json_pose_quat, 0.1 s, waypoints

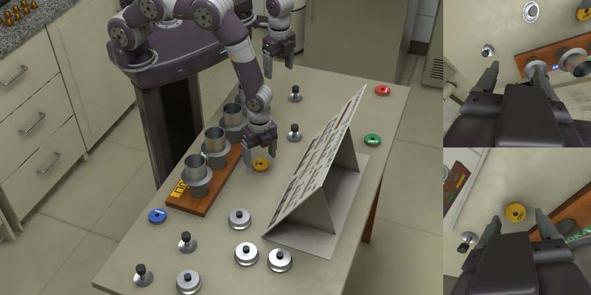R 425 -14 45, 0 -1 -100, -17 -98 1, 75. L 276 187 198, 0 -2 -100, 0 -100 2, 75. Base. Camera 1329 -720 1137, -62 40 -67, 59 81 -7
{"right": {"position": [0.425, -0.014, 0.045], "rotation": [0.004, 0.996, -0.087, -0.001], "gripper": 0.075}, "left": {"position": [0.276, 0.187, 0.198], "rotation": [0.009, 1.000, 0.001, 0.000], "gripper": 0.075}, "base": [0.000, 0.000, 0.000]}

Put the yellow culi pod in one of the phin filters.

{"right": {"position": [0.423, -0.010, 0.043], "rotation": [-0.001, 0.996, -0.084, -0.001]}, "left": {"position": [0.315, 0.279, 0.205], "rotation": [0.001, 1.000, 0.000, -0.001]}, "base": [0.000, 0.001, -0.001]}
